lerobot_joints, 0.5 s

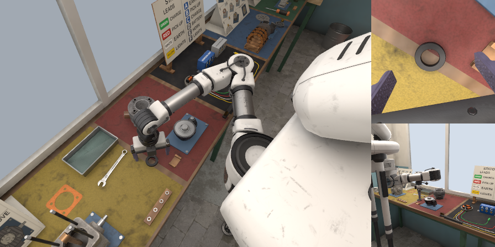R joints 55 98 -94 137 -87 81 -67, 561 71 55, 0 0 -100, -53 -85 0, 110. Torso joints 624. Base. Camera 234 284 808, 37 -45 -81, -73 -68 5
{"j1.pos": 55.5, "j2.pos": 98.3, "j3.pos": -94.4, "j4.pos": 137.0, "j5.pos": -87.4, "j6.pos": 81.1, "j7.pos": -67.0, "grip.pos": 100, "t1.pos": 624.1, "forward.pos": 0.0, "left.pos": 0.0, "turn_left.pos": 0.0}

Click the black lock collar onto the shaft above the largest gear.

{"j1.pos": 54.0, "j2.pos": 96.7, "j3.pos": -98.0, "j4.pos": 136.6, "j5.pos": -91.5, "j6.pos": 79.3, "j7.pos": -66.7, "grip.pos": 100, "t1.pos": 624.2, "forward.pos": 0.0, "left.pos": -0.1, "turn_left.pos": 0.0}
